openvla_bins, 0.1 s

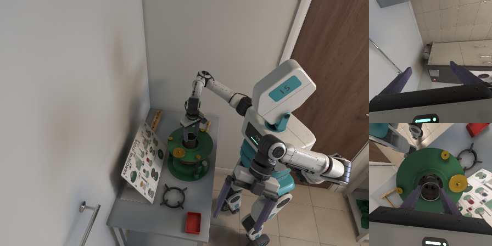R 37 81 1515, -4 70 71, -81 40 -43, 63. L 163 303 805, -34 91 25, 94 34 5, 128. Base. Camera 1398, 4 -70 -71

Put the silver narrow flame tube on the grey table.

125 115 124 128 128 128 106 128 128 128 128 128 128 255 128 128 128
